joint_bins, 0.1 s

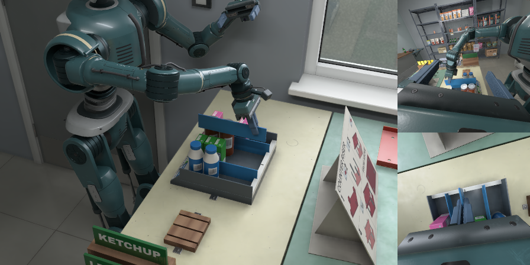R joints 96 10 -109 81 -102 67 76, 548 0 184, 34 0 -94, 0 -100 0, 3. L joints 26 36 20 107 -56 96 -61, 389 249 433, 6 -100 -7, -93 -4 -36, 110. Torso joints 485. Base. Camera 881 -1291 1152, -31 74 -59, 93 37 -1

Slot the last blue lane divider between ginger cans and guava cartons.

121 126 124 124 122 122 130 1 128 128 128 128 128 128 128 255 128 128 128 128
